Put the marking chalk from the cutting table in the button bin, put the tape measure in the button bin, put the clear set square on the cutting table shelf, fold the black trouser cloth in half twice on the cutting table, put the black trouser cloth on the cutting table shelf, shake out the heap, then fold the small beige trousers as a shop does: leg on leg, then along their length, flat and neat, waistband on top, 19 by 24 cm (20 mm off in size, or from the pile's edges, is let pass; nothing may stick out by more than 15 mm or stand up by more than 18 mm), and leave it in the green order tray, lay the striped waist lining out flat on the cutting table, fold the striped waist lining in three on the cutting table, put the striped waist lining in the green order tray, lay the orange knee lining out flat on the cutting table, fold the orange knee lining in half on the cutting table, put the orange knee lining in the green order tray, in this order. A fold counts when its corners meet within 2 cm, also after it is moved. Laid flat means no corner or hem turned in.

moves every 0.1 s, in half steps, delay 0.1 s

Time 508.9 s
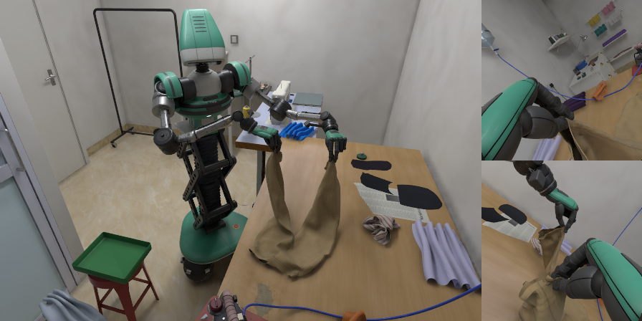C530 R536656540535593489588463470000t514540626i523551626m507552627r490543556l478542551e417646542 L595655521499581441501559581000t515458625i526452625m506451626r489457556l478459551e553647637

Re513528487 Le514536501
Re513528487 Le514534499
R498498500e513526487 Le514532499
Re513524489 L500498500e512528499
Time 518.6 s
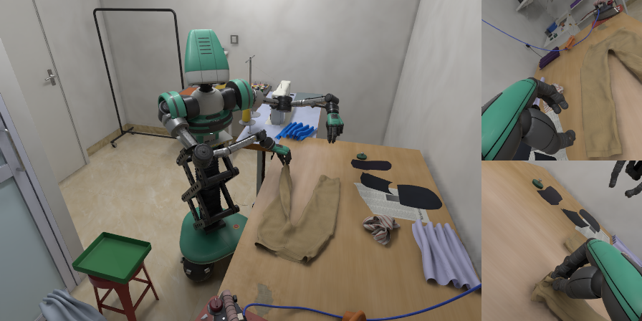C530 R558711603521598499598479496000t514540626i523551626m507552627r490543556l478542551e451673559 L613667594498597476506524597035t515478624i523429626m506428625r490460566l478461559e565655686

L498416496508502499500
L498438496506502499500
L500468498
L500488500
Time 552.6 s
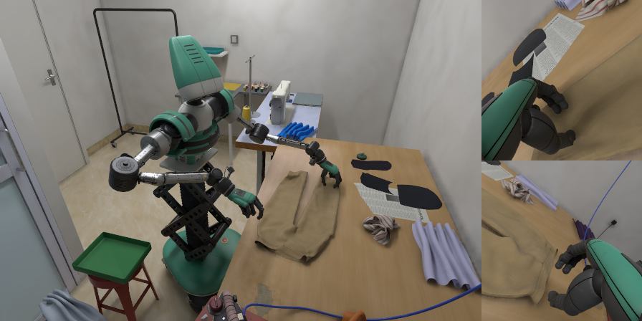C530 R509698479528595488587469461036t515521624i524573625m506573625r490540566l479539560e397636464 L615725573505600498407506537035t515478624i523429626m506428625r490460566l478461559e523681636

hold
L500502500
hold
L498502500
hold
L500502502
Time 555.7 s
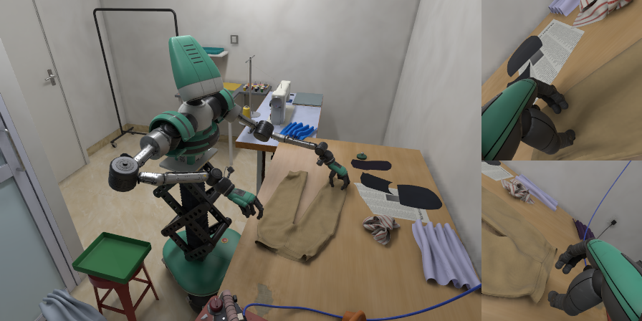C530 R508698479528595488587469461036t515521624i524573625m506573625r490540566l479539560e397636464 L625726570504600498411505545034t515477624i523429626m506428625r490460566l478461559e529673626

L498486502500500498500
L494464505498500496500
L483446510495500492500t500500501
L466442518495498492500t500501501
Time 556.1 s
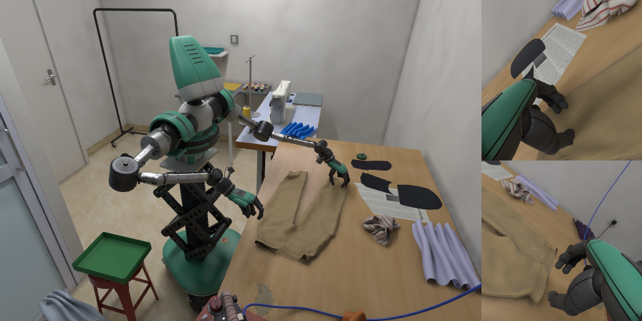C530 R509698479528595488587469461036t515521624i524573625m506573625r490540566l479539560e397636464 L624723570506600497411506545033t515476624i523429626m506428625r490460566l478461559e529674628

L441456530495496490500
L424474538495494490500t500501500
L414486543495494490500e448534596
L414486543497496490500
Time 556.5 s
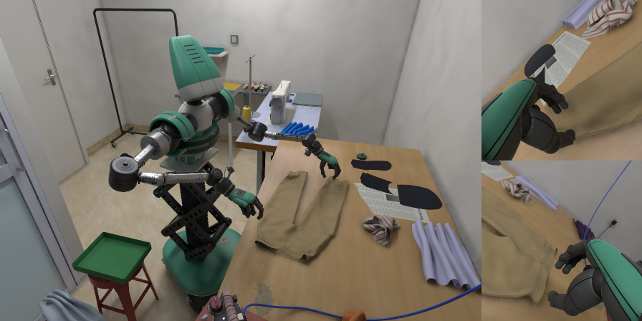C530 R509698479528595488587469461036t515521624i524573625m506573625r490540566l479539560e397636464 L611713577514599494410515542034t515477625i523429626m506428625r490460566l478461559e522682644

L414486543497496490500
L414488541495494490500
L414488543495494490500
L414486543495496492500
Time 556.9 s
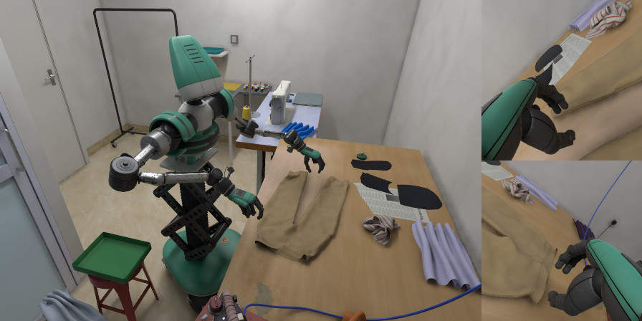C530 R509698479528595488587469461036t515521624i524573625m506573625r490540566l479539560e397636464 L593710586523597491411524537034t515478624i523429626m506428625r490460566l478461559e510686663

L414486543495496492500
L414486543497494490500
L416488543497494490500
L418488541497494490500
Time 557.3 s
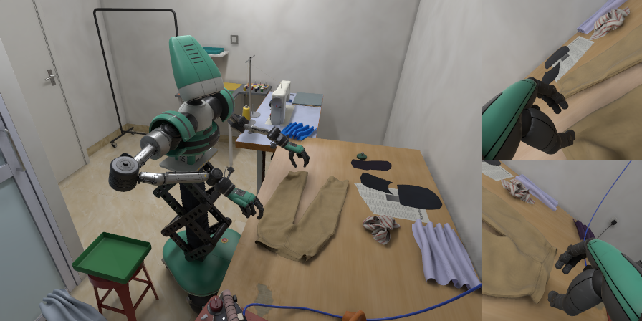C530 R509698479528595488587469461036t515521624i524573625m506573625r490540566l479539560e397636464 L575707595530595489411532533034t515478624i523429626m506428625r490460566l478461559e495685678

L433490533497496492500
L452492525497496494500e453480533
L475496515e476488519
hold
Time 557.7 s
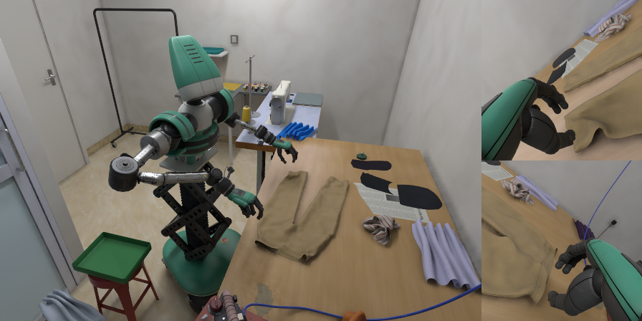C530 R508698479528595488587469461036t515521624i524573625m506573625r490540566l479539560e397636464 L563705601536593487412538530034t515478624i523429626m506428625r490460566l478461559e482680688

hold
hold
hold
hold
hold
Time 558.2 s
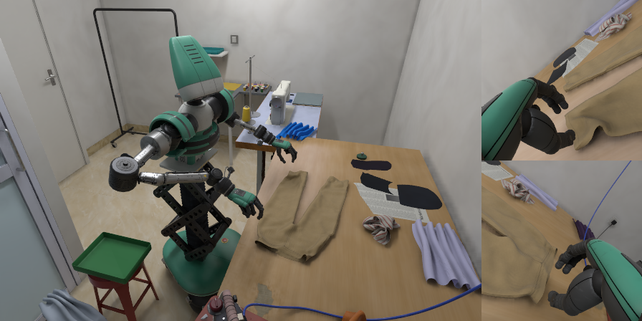C530 R509698479528595488587469461036t515521624i524573625m506573625r490540566l479539560e397636464 L563705602535593488412537530034t515478624i523429626m506428625r490460566l478461559e481680689

L500502500
hold
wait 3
R502500502500498500500
R505502506498496500500
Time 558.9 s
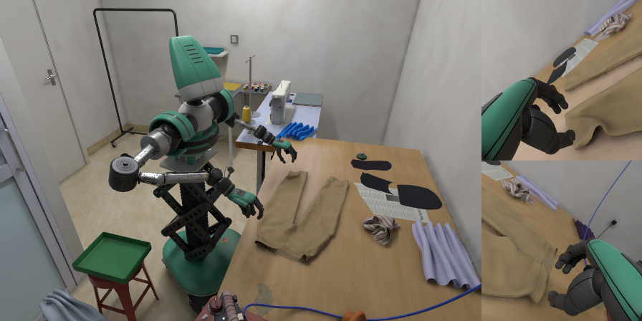C530 R509698479528595488587469462036t515521624i524573625m506573625r490540566l479539560e397636464 L563706602535593488412537530034t515478624i523429626m506428625r490460566l478461559e481680689

R507504509498494500500
R510506515498492502500
R512506521498488502500
R514508523498486500500
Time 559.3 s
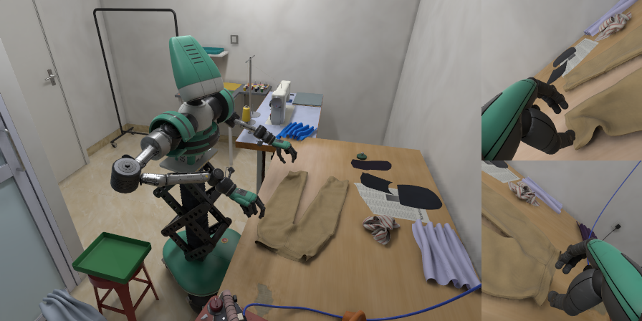C530 R510699481528595488589470467036t515521624i524573625m506573625r490540566l479539560e398637463 L563706602535593488412537530034t515478624i523429626m506428625r490460566l478461559e481680689

R517510524500486500500e514516499
R517510528500486500500e514526499
R515512529500486500500e512532501
R515512527502486498500e506534503
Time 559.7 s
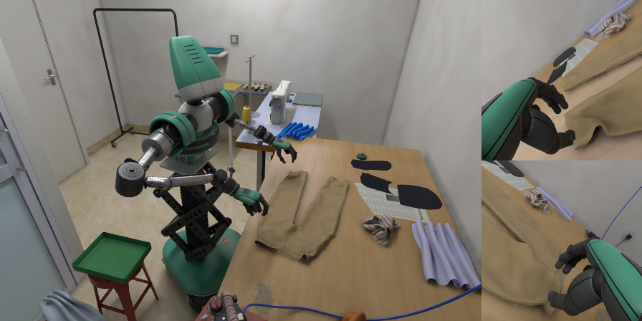C530 R514701487529595490592470476036t515521624i524573625m506573625r490540566l479539560e402641462 L563706602535593488412537530034t515478624i523429626m506428625r490460566l478461559e481680689

R514512523502488496500e505536506
R512512517502490496500e501538508
R509512513502492496500e495538509
R505514506504494498500e491534511
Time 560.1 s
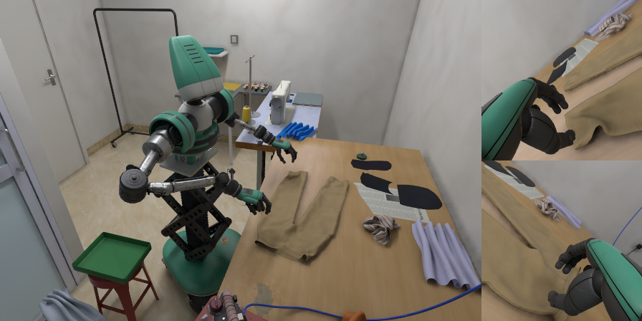C530 R517704492532595494593468484036t515521624i524573625m506573625r490540566l479539560e403649463 L563706602535593488412537530034t515478624i523429626m506428625r490460566l478461559e481680689

R502514498502496498500e485536514
R499514490502500496500e482534516
R494516485e478532518
R490516481500502498500e476526519
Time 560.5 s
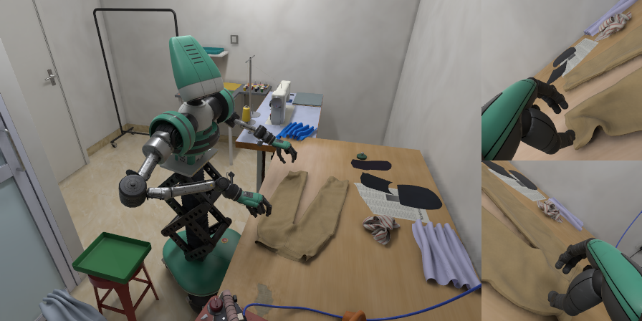C530 R517707491534594496593466485036t515521624i524573625m506573625r490540566l479539560e400656466 L563706602535593488412537530034t515478624i523429626m506428625r490460566l478461559e481680689

R488516477500504500500e476522517
R487514475498504500500e478518516
R488512477498504500500e479514514
R488508479498504500500e481510512
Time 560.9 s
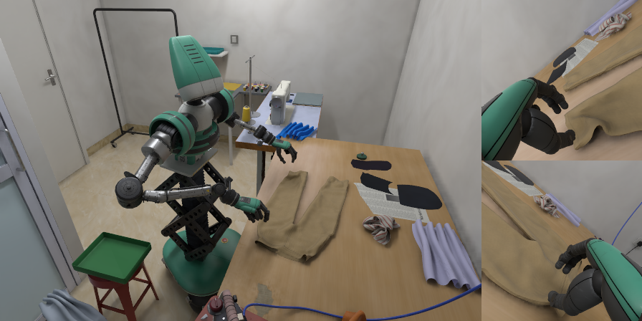C530 R515710486534594495593466484036t515521624i524573625m506573625r490540566l479539560e395661470 L563706602535593488412537530034t515478624i523429626m506428625r490460566l478461559e481680689

R490508485e487508509
R493504491498502500500
hold
hold
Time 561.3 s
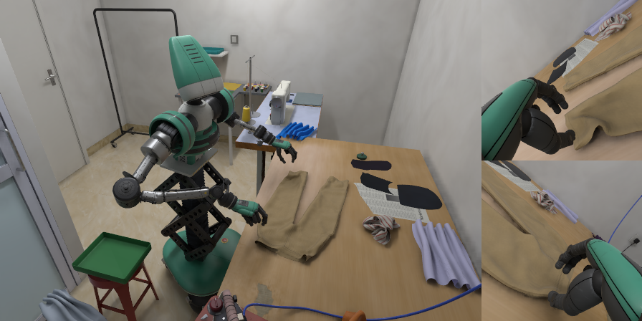C530 R513712483534594494592466482036t515521624i524573625m506573625r490540566l479539560e392662472 L563706602535593488412537530034t515478624i523429626m506428625r490460566l478461559e481680689

R500500500
hold
R500502500 L500502500
R502506500500498502500 L500510498500500498500
R506510499 L501518494500500496500
R510516499500498504500 L505528489497500494500
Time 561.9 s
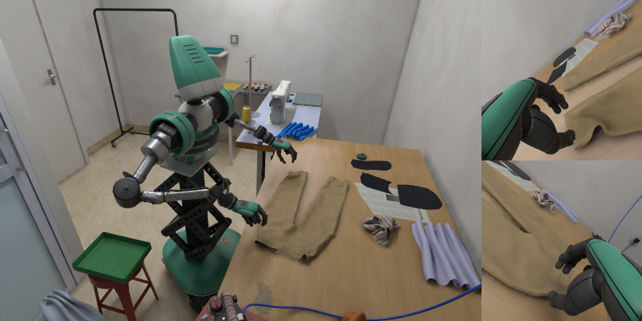C530 R513713483533594494593466483036t515521624i524573625m506573625r490540566l479539560e392663472 L563707602536593488412538530034t515478624i523429626m506428625r490460566l478461559e481680689

R510522499503496506500 L507536487497500494500
R510524497503496506500 L504540485497500494500
R510524497500496504500 L507538487497500492500
R506530499500498502500 L507538491
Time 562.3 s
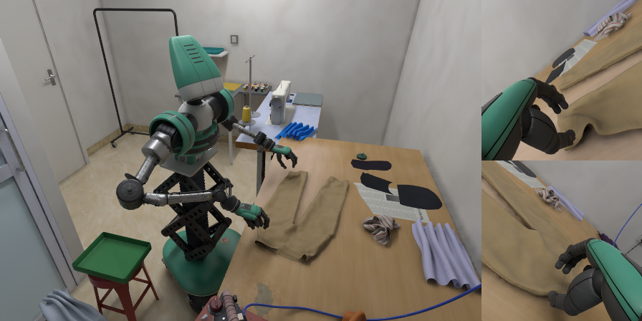C530 R515717483530595496594470484036t515521624i524573625m506573625r490540566l479539560e395664471 L564714599539591486414542529034t515478624i523429626m506428625r490460566l478461559e477685685

R504534500 L506538495
R502530500 L506530497
R502520500 L504520500
R500510500 L502508500
